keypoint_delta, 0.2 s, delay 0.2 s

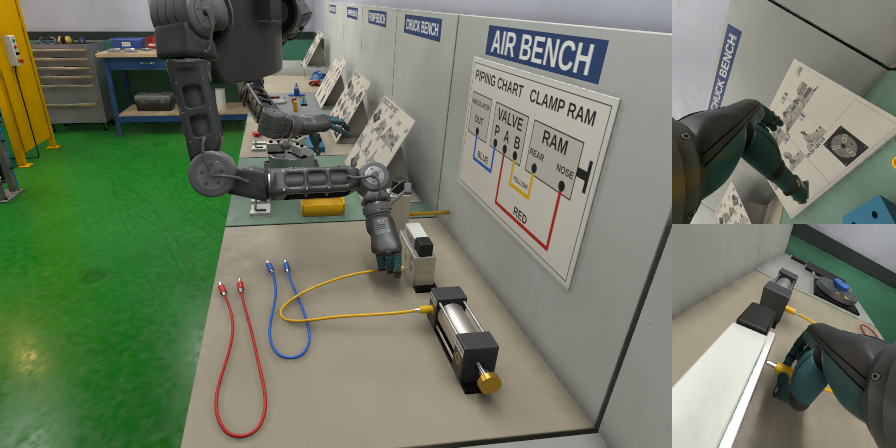R 140 566 906, 19 98 1, 4 0 -100, 2, tips 19 34 106, 19 56 107, 6 45 63, -10 43 56. L -8 423 1473, 47 71 52, -82 57 -4, 96, tips 15 12 123, 21 -106 124, 4 -106 125, -13 -107 122. Base. Camera 1445, 0 44 90, 100 -1 0

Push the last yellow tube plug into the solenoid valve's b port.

R491497500519495503522495512t503523486i505480486m500500500r500500500 L500500500
